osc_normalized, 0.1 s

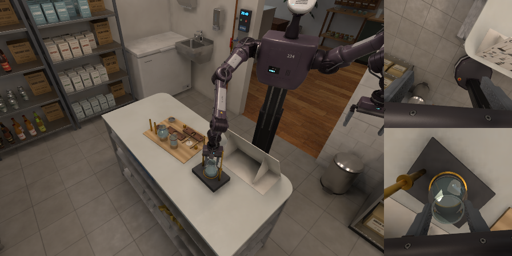R 609 -186 128, 0 0 -100, 39 -92 0, 51. L 482 395 534, 0 0 -100, 0 -100 0, 110. Base. Camera 1386 108 1087, -67 -37 -65, -48 88 0

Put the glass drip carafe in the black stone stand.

[0.000, -0.002, -0.021, 0.000, 0.000, 0.000, 0.27, 0.000, 0.000, 0.000, 0.000, 0.000, 0.000, -1.00, 0.000, 0.000, 0.000]
